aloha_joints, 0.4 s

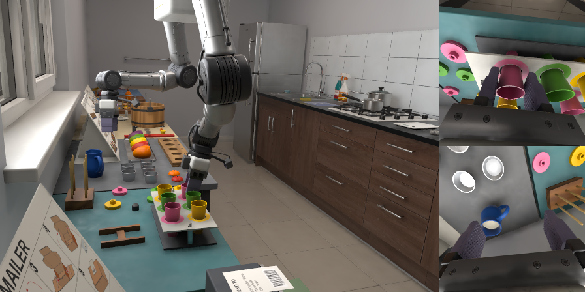R joints -20 18 -19 117 17 -87 35, 244 -183 985, 1 15 -99, 18 97 15, 94. L joints -4 38 -94 100 -23 -64 98, 15 165 865, 23 -2 -97, 10 100 1, 41. Torso joints 667. Base. Camera 265 1199 1262, -30 -92 -24, -95 30 4
[-0.076, 0.661, -1.645, 1.742, -0.393, -1.116, 1.709, 0.44, -0.353, 0.313, -0.333, 2.039, 0.294, -1.521, 0.607, 1.00, 0.667, 0.000, 0.000, 0.000]

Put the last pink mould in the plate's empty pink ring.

[-0.077, 0.659, -1.645, 1.740, -0.393, -1.115, 1.708, 0.58, -0.353, 0.313, -0.333, 2.039, 0.294, -1.521, 0.607, 1.00, 0.667, 0.000, 0.000, 0.000]
